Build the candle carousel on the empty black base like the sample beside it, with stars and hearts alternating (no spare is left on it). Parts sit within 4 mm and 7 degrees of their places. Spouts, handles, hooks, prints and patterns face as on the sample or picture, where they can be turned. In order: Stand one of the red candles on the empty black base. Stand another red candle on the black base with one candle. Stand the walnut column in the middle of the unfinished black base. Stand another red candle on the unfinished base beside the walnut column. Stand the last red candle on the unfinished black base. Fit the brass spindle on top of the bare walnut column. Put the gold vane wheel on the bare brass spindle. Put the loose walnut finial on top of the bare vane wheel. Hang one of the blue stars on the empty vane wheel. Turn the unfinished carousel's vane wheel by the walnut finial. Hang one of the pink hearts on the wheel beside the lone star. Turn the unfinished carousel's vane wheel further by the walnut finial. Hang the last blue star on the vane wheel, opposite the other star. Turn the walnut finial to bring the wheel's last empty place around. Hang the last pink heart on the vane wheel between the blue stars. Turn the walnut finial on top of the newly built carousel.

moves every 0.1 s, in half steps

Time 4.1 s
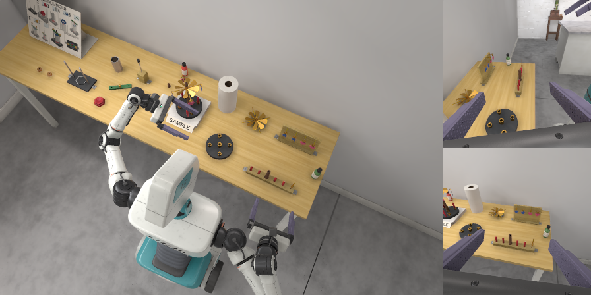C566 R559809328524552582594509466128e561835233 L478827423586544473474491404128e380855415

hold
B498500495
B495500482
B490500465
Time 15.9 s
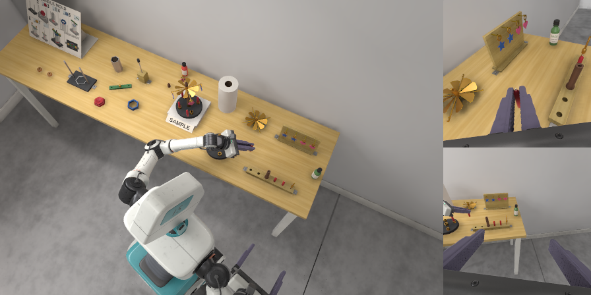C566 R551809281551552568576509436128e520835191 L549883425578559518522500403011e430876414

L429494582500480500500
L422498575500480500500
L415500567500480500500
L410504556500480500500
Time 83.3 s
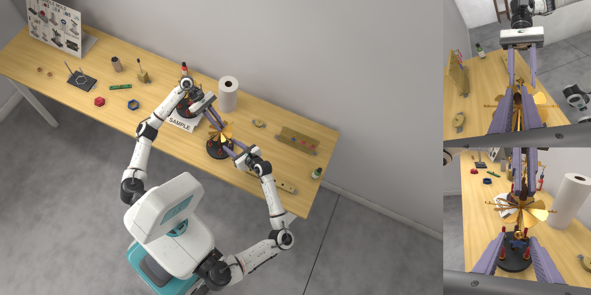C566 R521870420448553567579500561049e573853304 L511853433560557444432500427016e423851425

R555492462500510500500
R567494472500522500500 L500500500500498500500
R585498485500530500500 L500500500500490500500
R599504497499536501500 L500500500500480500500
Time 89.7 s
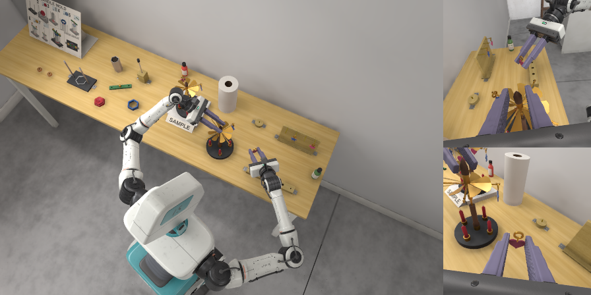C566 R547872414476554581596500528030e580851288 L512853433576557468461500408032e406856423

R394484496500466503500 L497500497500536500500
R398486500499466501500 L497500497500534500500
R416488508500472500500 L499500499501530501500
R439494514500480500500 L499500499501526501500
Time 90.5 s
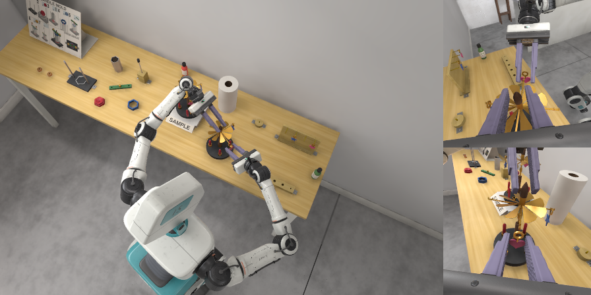C566 R521869416453554570583500555030e576851299 L511853432561557444433500426032e421851425

hold
L500500500500500500500
R500500500
hold
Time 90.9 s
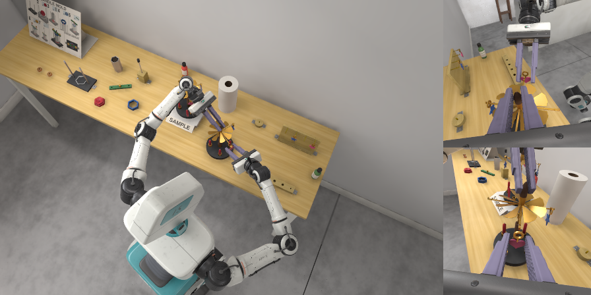C566 R521869416454554570584500555030e576851299 L511853432561557445433500426016e421851425

hold
hold
hold
hold
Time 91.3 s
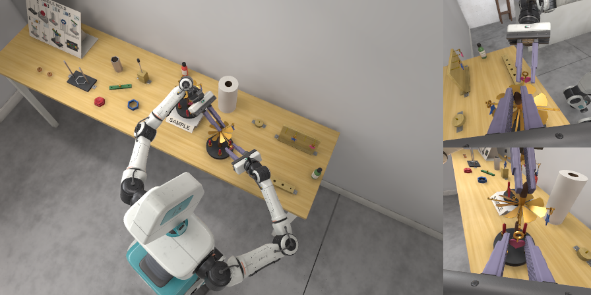C566 R521869416454554570584500555030e576851299 L511853432561557445433500426016e421851425

hold
R496500507
R491500514
R491500514
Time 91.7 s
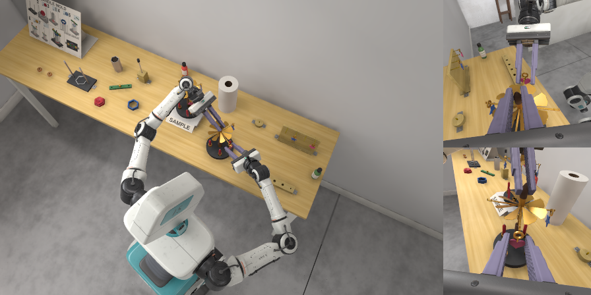C566 R520869417453554570583500555030e575851301 L511853432561557445433500426016e421851425

R493500513
R491500511
R493500510
R497504506
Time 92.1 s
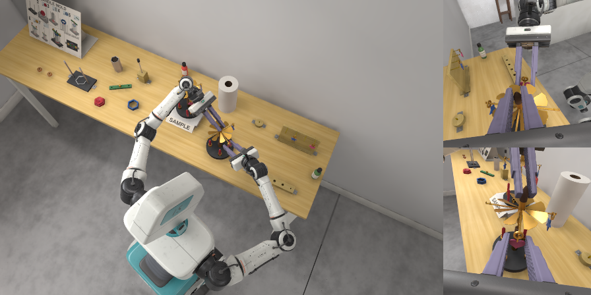C566 R518869420454554570584500555030e574851304 L511853432561557445433500426016e421851425

R499508501
R500508500
hold
R500500500
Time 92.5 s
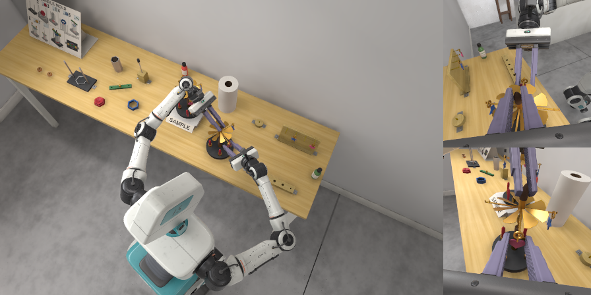C566 R518870420454554570584500555030e573851304 L511853432561557445433500426016e421851425

hold
R500500500500500500517
hold
R500502500
hold
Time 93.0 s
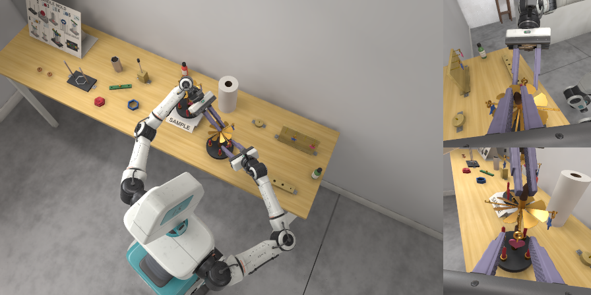C566 R518870420454554570584500555047e573851304 L511853432561557445433500426016e421851425

hold
hold
hold
hold
hold
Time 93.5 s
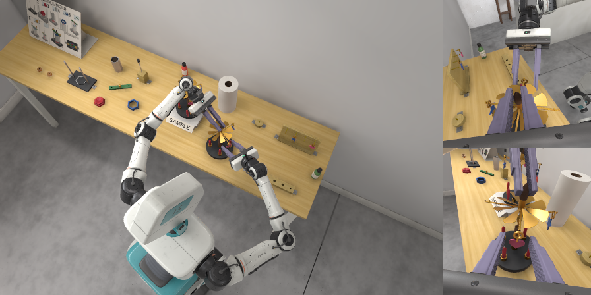C566 R518871420454554570584500555047e573852304 L511853432561557445433500426016e421851425

R513494479
R529490461500502500492
R546490459500510500500
R557492467500518500500 L500500500500498500500
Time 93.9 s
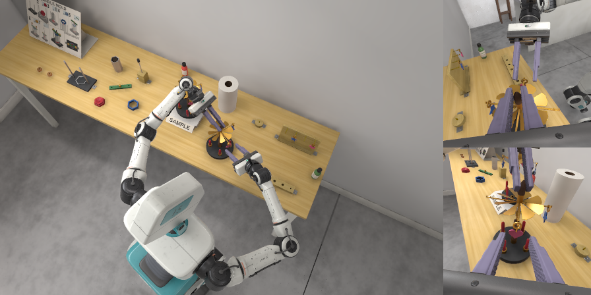C566 R524869414456554572585500552047e577851296 L511853432561557445433500426016e421851425

R577494482500526500500 L501500501500490500500
R594498494500532500500 L501500501501480499500
R599500502500536500500 L500500503501472499500
R599500508500536500500 L500500503500466500500
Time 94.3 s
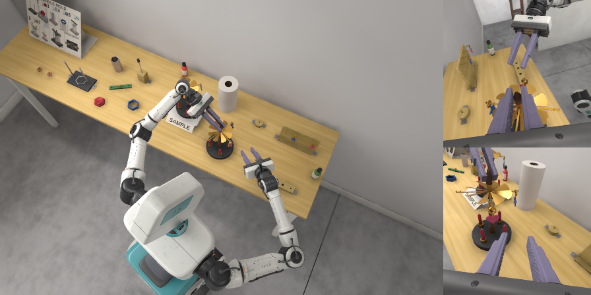C566 R543868411474554580595500530039e580850287 L511853433568557454444501417016e414854425

R602502514500536500500e506488486 L503500503500464500500
R603504515500536500500 L503500503499464499500
R601506517500536500500 L500500503499464499500
R599508519500536500500 L500500503500466500500
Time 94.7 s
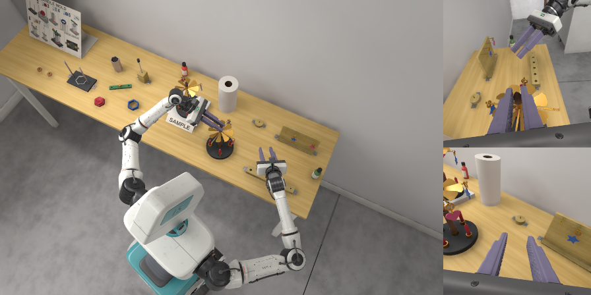C566 R566869415497553584600501503039e581848285 L512853433579556476470501405016e402856422

R597512524499536499500 L500500503500466500500
R596514528500536497500 L501500504500464500500
R591518535501536499500 L500500503500464500500
R587524539500536500500 L500500503499464501500
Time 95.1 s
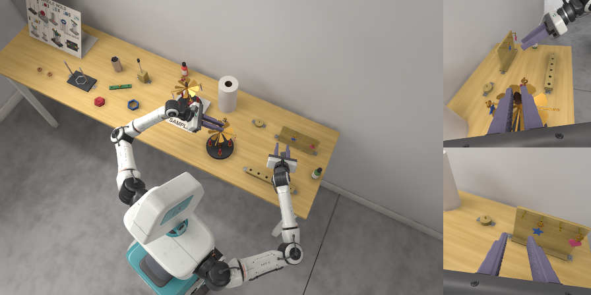C566 R588872421520554582597500476039e579849292 L512853434582557499497501400016e394854420

R572528544500534500500 L500500503497464500500e492500497
R558532550501530499500 L498502504499464499500
R538532546501520499500 L500502503500464500500
R524530540 L500502503499464501500
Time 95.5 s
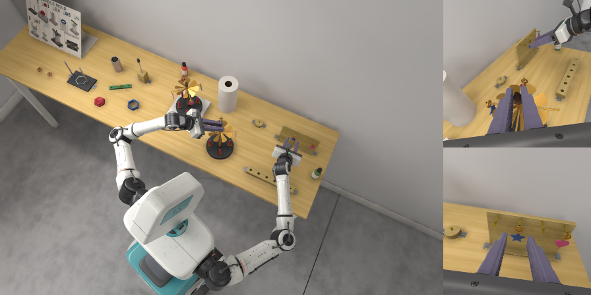C566 R601879431537554576590501456039e573851305 L512853435580556522525501403016e394854420

R516524534 L500502503500464500500
R511518526 L500502503500464500500
R504508513 L500502503499464501500
R501502504 L500502503500466500500
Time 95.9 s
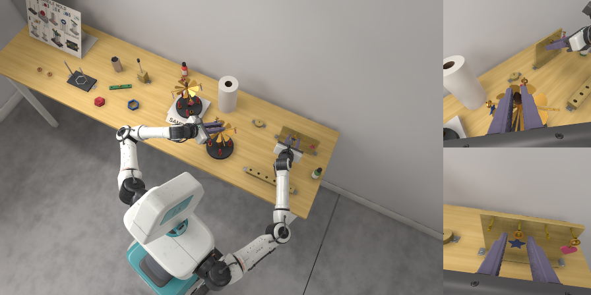C566 R604883436537553576590500456039e569852311 L511853435570557543551501414016e402855423

L499502501500470500500
L499500501499476499500
L499500501499486499500
hold
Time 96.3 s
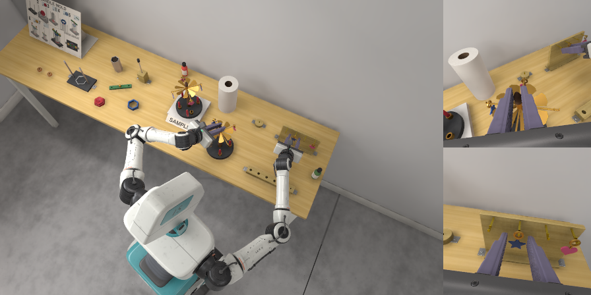C566 R604883437537553576590500456039e569852311 L511853436562556555566501425016e411855424

hold
hold
hold
hold
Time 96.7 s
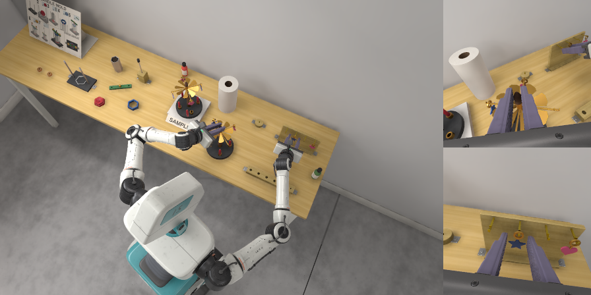C566 R604883437537553576590500456039e569852311 L511853436562556555566501425016e411855424

hold
hold
hold
hold
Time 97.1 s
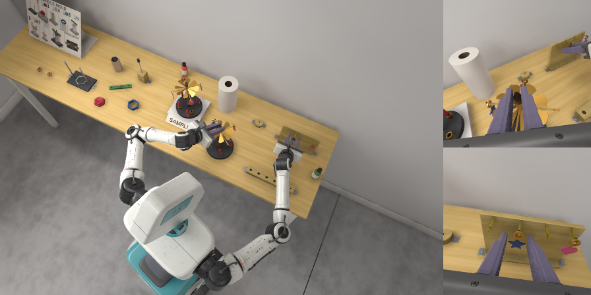C566 R604883437537553576590500456039e569852311 L511853436562556555566501425016e411855424

hold
hold
hold
R500500500500500500485 L500500500500500500516
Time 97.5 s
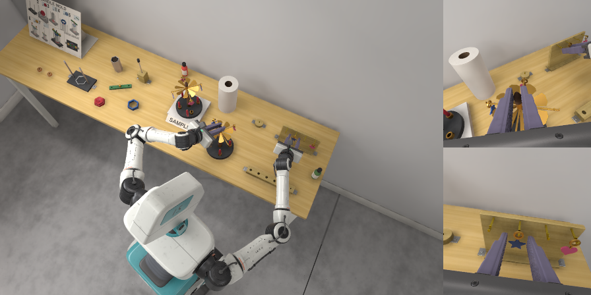C566 R604883437537553576590500456039e569852311 L511853436562556555566501425016e411855424

hold
hold
hold
hold
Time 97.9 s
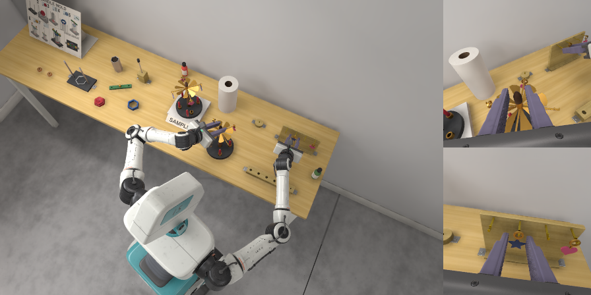C566 R604883437537553576590500456032e569852311 L511853436562556555566501425032e411855424

hold
hold
R500496500 L501500499500508500500
R499490499500500500490 L501502499500518500500
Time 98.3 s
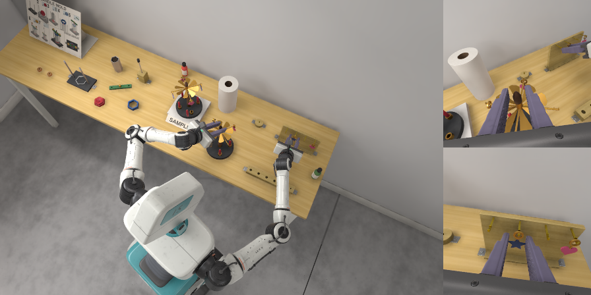C566 R604883436537553576590500456032e569851311 L511853435563556553564501423032e410855424

R493490490 L501502499499528501500
R488496478 L501500499500534500500
R480500467500494500500 L501500499500536500500
R470498457500488500500 L502500496500538500500
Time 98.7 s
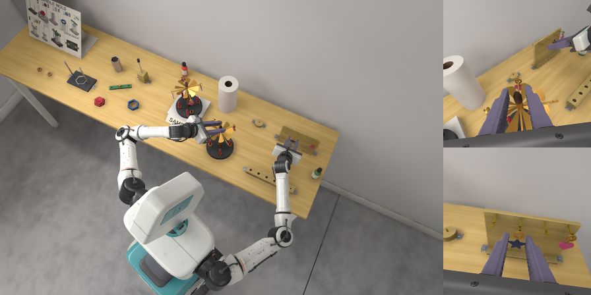C566 R601881432536553577590500457032e572852306 L512853435574557536544501410032e399854422

R445496451500478500500e533500436 L502500496500536500500
R419490447500470500500 L500500497500536500500
R404488451499466501500 L500498497500536500500
R395486459499464501500 L500500497500536500500
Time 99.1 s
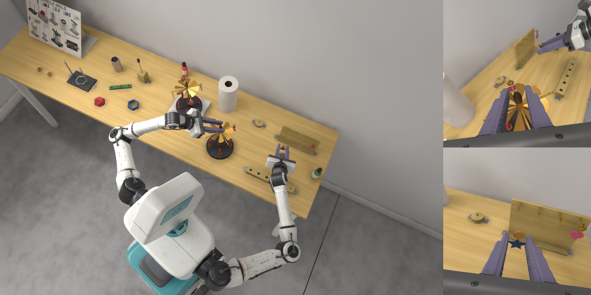C566 R585879421520553582597500476032e578853291 L512853434581557514517501401032e393853420

R388484469499464501500 L500500497500536500500
R385482475499464501500 L502500496500536500500
R386482479500464500500 L502500496500538500500
R384482483500464500500e504488496 L500500497500538500500
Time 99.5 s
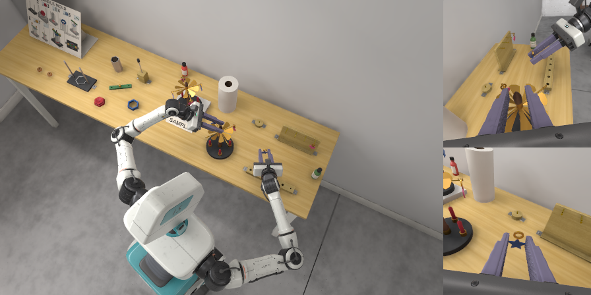C566 R560875414498553585600500502032e580852286 L512853434582556490488500401032e396855421

R383480487501464501500e501484510 L499500496500536500500
R384480489499464501500 L499500496501536499500
R387482494499464501500 L500502497501536499500
R388482502500464500500 L500502497500536500500
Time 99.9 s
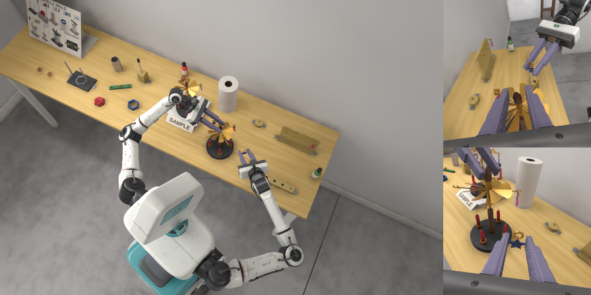C566 R534871412475553581596500529032e580849289 L512853433577556468461500408032e405855423

R408484511501470501500 L499502499501536501500
R436490517501478501500 L497500497501534501500
R466496513500488500500 L500500497500530500500
R489498505500496500500 L500500497500526500500
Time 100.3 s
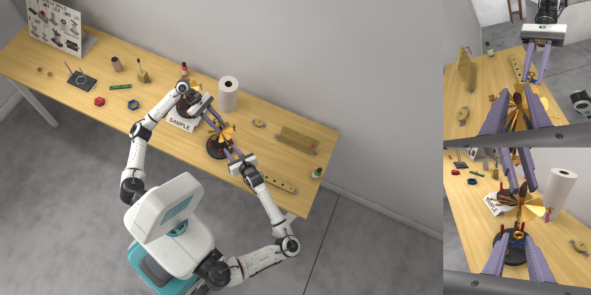C566 R519869415462553575589500545032e577849298 L511853432565556449438500421032e417852425

L499500499501516501500
hold
R500500500
L500500500500498500477
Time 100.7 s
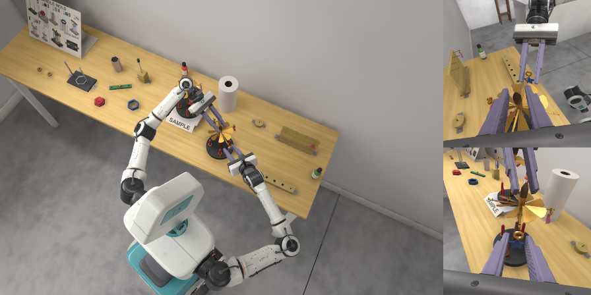C566 R519869415461553575589500546032e577849298 L511853432561556444433500426032e421851425

hold
hold
hold
hold
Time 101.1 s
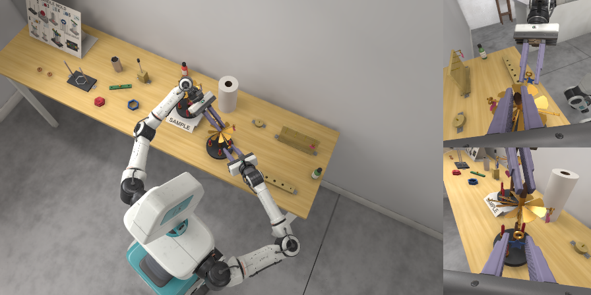C566 R519869415461553575589500546032e577849298 L511853432561556445433500426016e421851425

hold
hold
hold
hold
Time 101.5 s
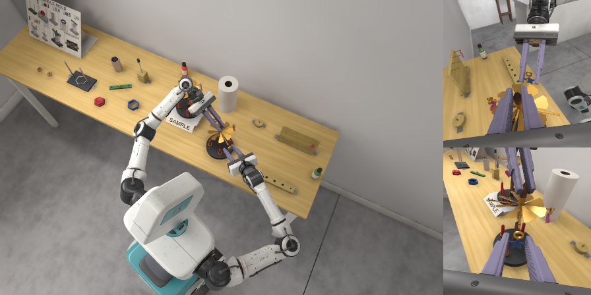C566 R519869415461553575589500546032e577849298 L511853432562556445433500426016e421851425

hold
hold
hold
hold
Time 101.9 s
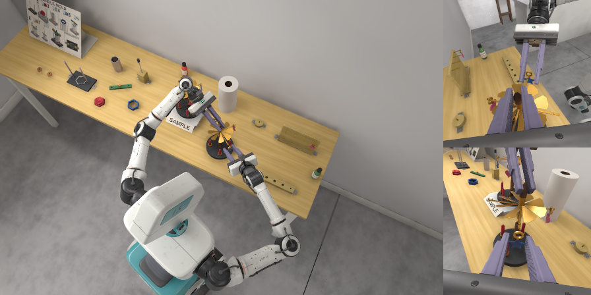C566 R519869415461553575589500546032e577849298 L511853432562556445433500426016e421851425

hold
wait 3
R496500507
R493500513
R493500515500502500500
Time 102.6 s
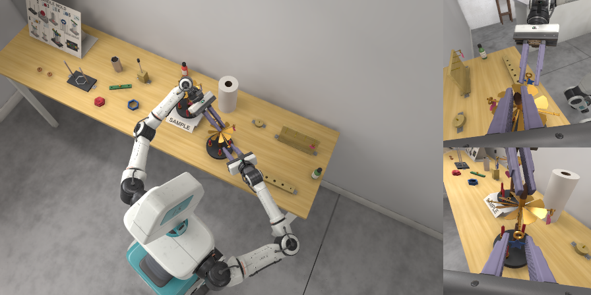C566 R518869416461553575589500546032e576849299 L511853432562556445433500426016e421851425

R494500514
R493500513
R494500511
R498504507
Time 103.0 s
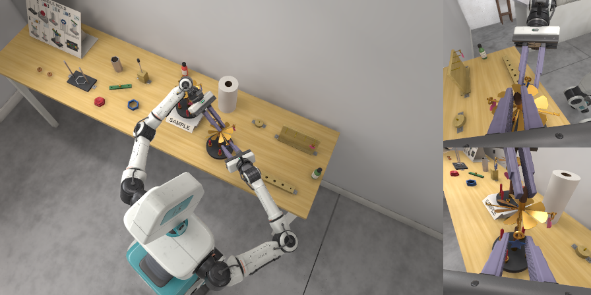C566 R517869419462553576589500545032e575849302 L511853432562556445433500426016e421851425

R500508503
R500508500
hold
hold
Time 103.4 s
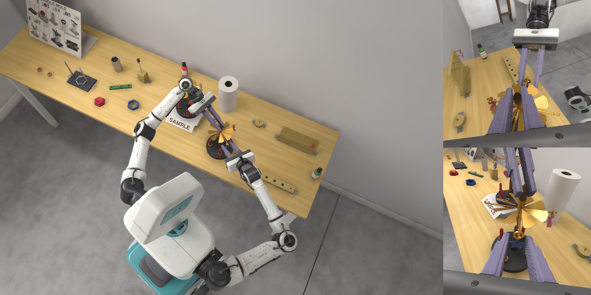C566 R517870419462553576589500545032e575849302 L511853432562556445433500426016e421851425

hold
R500500500500500500517
hold
hold
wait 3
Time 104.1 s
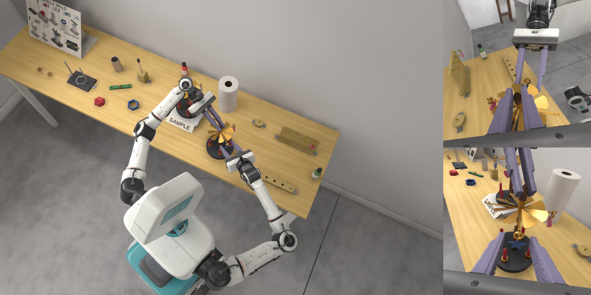C566 R517870419462553576589500545049e575849302 L511853432562556445433500426016e421851425

hold
hold
R509496478
R522492457500500500490
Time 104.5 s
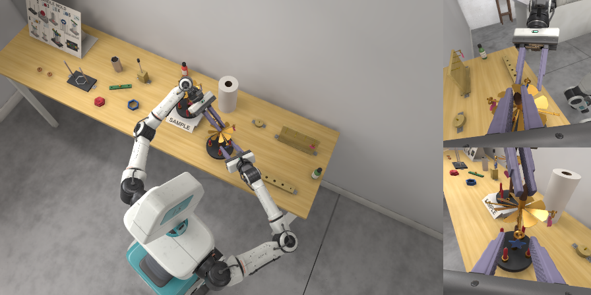C566 R517870417462553576589500545049e576849300 L511853432562556445433500426016e421851425

R541492456500506500500 L500500500
R553494466500512500500e521490450
R578498478500520500500 L501500501500490500500
R602502488500526500500 L501500501500480500500
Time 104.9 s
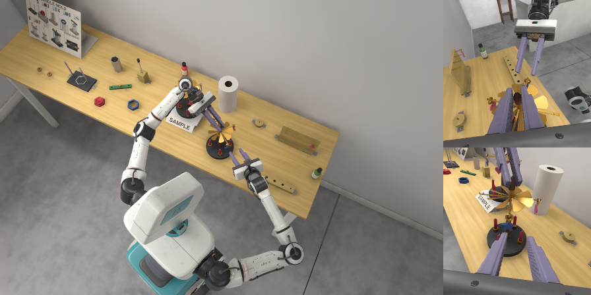C566 R530868410469553579593500536039e580848289 L511853432563556447435500424016e419851425

R612504496500528500500 L500500503500472500500
R613508503499530501500 L501500504500466500500
R613508506500530500500 L501500504500464500500
R616506506499530499500 L501500501500464500500
